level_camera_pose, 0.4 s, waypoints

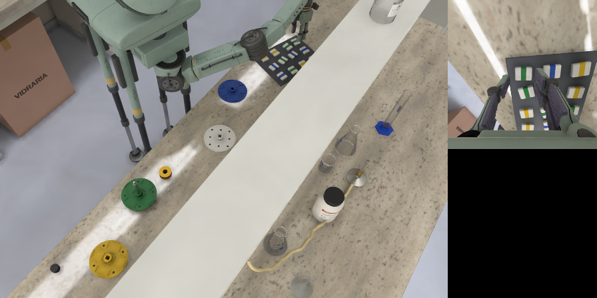R 371 1258 1400, 0 100 0, 50 0 -87, 48. Base. Camera 2219, 2 86 52, 100 -2 0
R593814600500600500550500413048 B500500500

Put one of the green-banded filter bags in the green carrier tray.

R593823599500600500549500413048
